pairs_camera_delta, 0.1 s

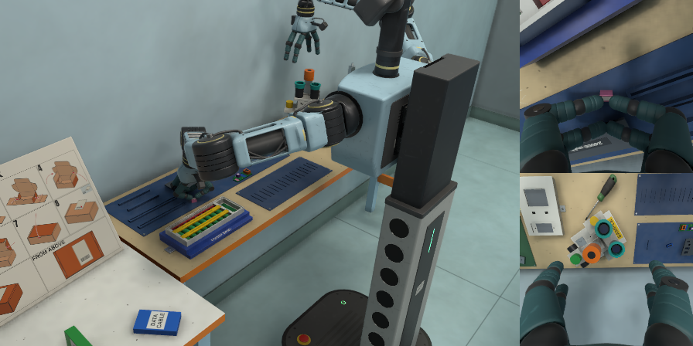R 148 -416 1862, -3 86 51, -66 36 -66, 112, tips 19 -66 131, 19 66 131, -19 66 131, -19 -66 131. L -208 73 1625, -10 77 63, -92 17 -36, 5, tips 18 11 109, 19 -11 109, -19 -7 108, -19 7 108. Base. Camera 901, 3 -86 -51

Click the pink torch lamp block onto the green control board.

L: position x=+1 y=-6 z=-3 rotation rx=+0.1 ry=+0.0 rz=+0.0 grip=-5 thumb thumb_x=+0 thumb_y=-2 thumb_z=-1 index index_x=+0 index_y=+2 index_z=-1 middle middle_x=+0 middle_y=+1 middle_z=-1 ring ring_x=+0 ring_y=-1 ring_z=-1 | base forward=+0 left=+0 turn_left=+0.0
